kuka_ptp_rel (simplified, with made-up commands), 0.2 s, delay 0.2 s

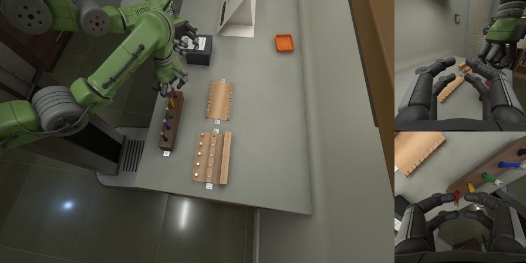R joints -40 -3 57 57 126 141 -66, 420 97 144, 0 2 -100, -62 -79 -1, 12, tips 18 -14 130, 18 14 131, -18 14 130, -18 -11 129. L joints 45 -14 56 34 135 -132 34, 477 251 190, 49 -87 0, -87 -49 0, 18, tips 18 17 147, 18 -17 147, -18 -17 147, -18 17 146. Torso joints 777. Base. Camera 561 -295 716, -7 37 -93, 100 6 -5

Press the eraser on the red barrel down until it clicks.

R: PTP_REL {A1 3.12, A2 1.37, A3 0.41, A4 -1.63, A5 -1.23, A6 -0.96, A7 -3.08}
R: SET_ring({ring_x 0.0, ring_y 2.5, ring_z -1.5})
L: PTP_REL {A1 0.01, A2 -0.26, A3 0.16, A4 0.17, A5 0.01, A6 -0.01, A7 0.02}
L: GRIP(17.2)
